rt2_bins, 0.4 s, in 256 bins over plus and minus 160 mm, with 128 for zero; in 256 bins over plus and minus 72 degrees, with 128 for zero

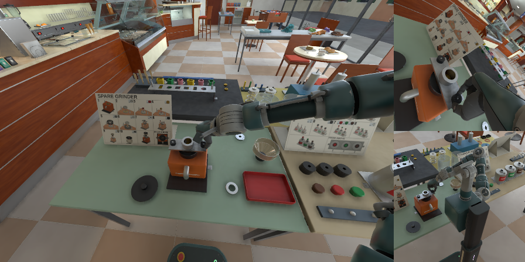R 481 12 200, -1 -1 -100, 77 63 -2, 10, tips 16 30 124, 15 65 125, 7 45 63, -10 43 56, -22 41 51. Base. Head 6 46. Camera 135 5 636, 69 7 -72, 10 -99 0

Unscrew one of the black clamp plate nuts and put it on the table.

0 129 129 128 129 127 169 255 128 128 128 128 128 128 128 128 128 128 128 128 128 128 128 128 128 128 128 128
